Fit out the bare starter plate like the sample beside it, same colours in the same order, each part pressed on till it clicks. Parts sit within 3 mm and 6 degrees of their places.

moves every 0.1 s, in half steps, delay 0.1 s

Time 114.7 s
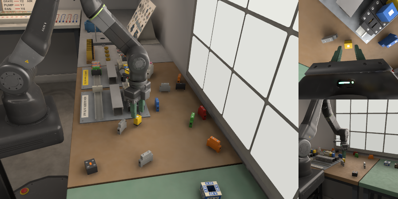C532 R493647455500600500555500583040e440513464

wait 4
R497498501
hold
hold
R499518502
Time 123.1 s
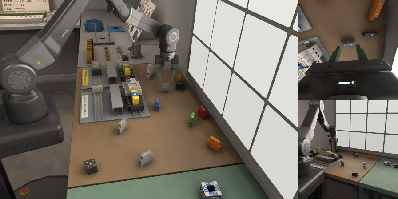C532 R525646523501600500600499503050e453533498

R499498497
hold
hold
R498516499
R498534499
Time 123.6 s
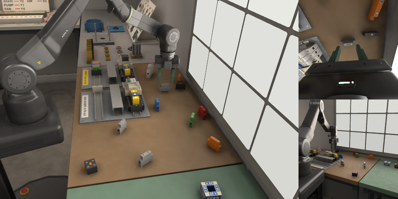C532 R525646523501600500600499503050e453533498

R499532497
R499520497
R496508498
hold
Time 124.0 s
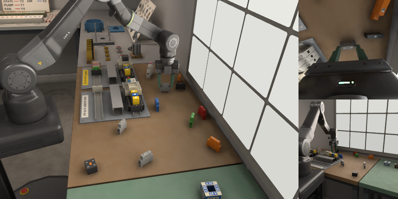C532 R525653522500600500600500503050e455536499

R498498499
R498498499502498501460
R498498499502500501460
R498498499500500500460
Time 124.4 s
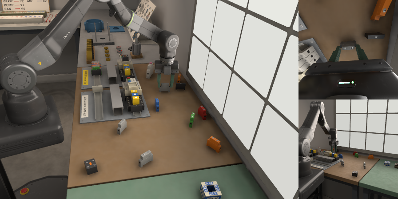C532 R525653522500600500600500504050e455536499

hold
R500498500500500500461
hold
hold
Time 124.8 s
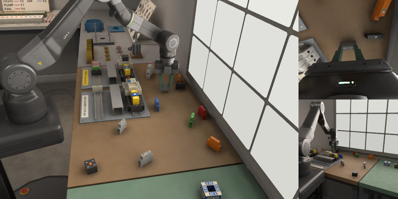C532 R525653523500600500600500504037e455537499

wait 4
R496480498
R493456496
R476432495500498500500
R454420493
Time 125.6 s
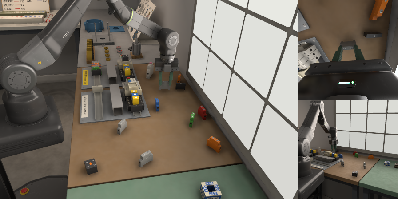C532 R524648522500600500600500504037e453534498

R432422489500496500500
R416434485500494500500
R405450484499494502500
R399462483499496502500
